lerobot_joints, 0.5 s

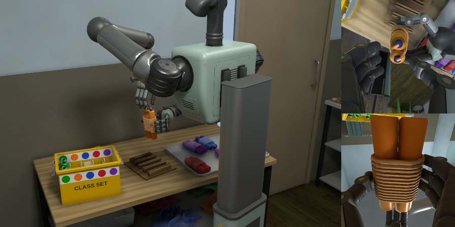R joints 48 45 -78 87 -28 51 -61, 469 -16 289, -17 98 -7, -98 -18 -10, 69, tips 0 -47 145, 23 43 147, 0 40 146, -23 37 147. L joints 115 13 -109 105 -66 21 -75, 468 -4 399, -3 -6 -100, 21 -98 6, 45, tips 0 27 146, 23 -35 147, 0 -35 148, -23 -31 147. Torso joints 929. Base. Camera -862 1020 963, 71 -62 -35, -66 -75 -1
{"right_j1.pos": 48.0, "right_j2.pos": 44.5, "right_j3.pos": -78.3, "right_j4.pos": 87.1, "right_j5.pos": -27.7, "right_j6.pos": 50.6, "right_j7.pos": -60.6, "right_grip.pos": 54, "right_thumb_x.pos": 0.0, "right_thumb_y.pos": -46.5, "right_thumb_z.pos": 144.7, "right_index_x.pos": 23.0, "right_index_y.pos": 42.7, "right_index_z.pos": 146.7, "right_middle_x.pos": 0.0, "right_middle_y.pos": 39.9, "right_middle_z.pos": 146.5, "right_ring_x.pos": -23.0, "right_ring_y.pos": 36.9, "right_ring_z.pos": 146.7, "left_j1.pos": 115.3, "left_j2.pos": 12.9, "left_j3.pos": -109.5, "left_j4.pos": 105.1, "left_j5.pos": -66.5, "left_j6.pos": 21.5, "left_j7.pos": -75.0, "left_grip.pos": 36, "left_thumb_x.pos": 0.0, "left_thumb_y.pos": 27.4, "left_thumb_z.pos": 145.5, "left_index_x.pos": 23.0, "left_index_y.pos": -35.2, "left_index_z.pos": 146.8, "left_middle_x.pos": 0.0, "left_middle_y.pos": -35.4, "left_middle_z.pos": 147.5, "left_ring_x.pos": -23.0, "left_ring_y.pos": -31.0, "left_ring_z.pos": 146.8, "t1.pos": 929.3, "forward.pos": 0.0, "left.pos": 0.0, "turn_left.pos": 0.0}

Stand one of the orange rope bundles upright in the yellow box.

{"right_j1.pos": 48.0, "right_j2.pos": 44.6, "right_j3.pos": -78.3, "right_j4.pos": 87.3, "right_j5.pos": -27.7, "right_j6.pos": 50.5, "right_j7.pos": -60.6, "right_grip.pos": 43, "right_thumb_x.pos": 0.0, "right_thumb_y.pos": -13.4, "right_thumb_z.pos": 137.9, "right_index_x.pos": 23.0, "right_index_y.pos": 26.1, "right_index_z.pos": 144.7, "right_middle_x.pos": 0.0, "right_middle_y.pos": 21.0, "right_middle_z.pos": 143.5, "right_ring_x.pos": -23.0, "right_ring_y.pos": 18.2, "right_ring_z.pos": 142.8, "left_j1.pos": 112.3, "left_j2.pos": 13.1, "left_j3.pos": -111.0, "left_j4.pos": 105.3, "left_j5.pos": -64.1, "left_j6.pos": 18.3, "left_j7.pos": -74.4, "left_grip.pos": 37, "left_thumb_x.pos": 0.0, "left_thumb_y.pos": 32.7, "left_thumb_z.pos": 145.6, "left_index_x.pos": 23.0, "left_index_y.pos": -32.2, "left_index_z.pos": 146.7, "left_middle_x.pos": 0.0, "left_middle_y.pos": -32.2, "left_middle_z.pos": 147.0, "left_ring_x.pos": -23.0, "left_ring_y.pos": -31.5, "left_ring_z.pos": 146.8, "t1.pos": 928.8, "forward.pos": 0.0, "left.pos": -0.1, "turn_left.pos": 0.0}
